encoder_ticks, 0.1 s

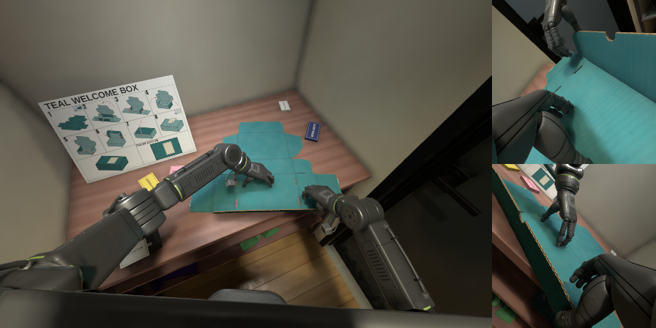R joints -11 26 -9 114 33 -55 -13, 423 -194 871, 10 6 -99, 87 48 11, 45, tips 12 11 105, 18 68 106, 3 68 105, -10 68 102, -23 70 92. L joints 40 11 -57 60 71 -56 -59, 508 -20 833, 1 -1 -100, -8 100 -2, 81, tips 13 11 103, 18 -89 104, 4 -90 105, -11 -90 102, -24 -88 86. Torso joints 844. Base. Head 3 54. Camera 123 3 1505, 58 3 -81, 5 -100 0
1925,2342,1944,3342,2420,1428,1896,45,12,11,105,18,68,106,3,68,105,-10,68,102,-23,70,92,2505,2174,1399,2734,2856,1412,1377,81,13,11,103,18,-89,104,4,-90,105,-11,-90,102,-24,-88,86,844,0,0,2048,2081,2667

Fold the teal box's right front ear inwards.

1928,2342,1943,3338,2420,1428,1895,45,12,11,105,18,68,106,3,68,105,-10,68,102,-23,71,92,2510,2166,1390,2715,2844,1408,1384,73,13,10,103,18,-89,104,4,-77,108,-11,-90,102,-24,-88,86,844,0,0,2048,2080,2667
